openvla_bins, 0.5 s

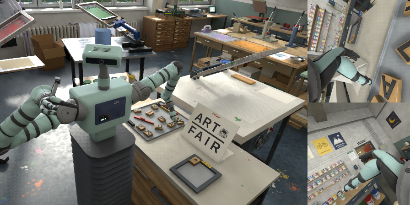R -276 17 745, 93 23 -30, -33 9 -94, 81, tips 13 -10 103, 18 89 104, 3 90 105. L 154 141 1801, 24 83 51, -28 -44 85, 71, tips 12 2 105, 17 -81 106, 4 -81 105. Base. Camera 1083, 9 -87 -49

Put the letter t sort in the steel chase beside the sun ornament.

128 128 128 128 128 128 255 128 128 128 128 128 128 128 128 128 133 94 206 140 67 95 224 128 128 128 128 128 128 128 128 128 128 128 128
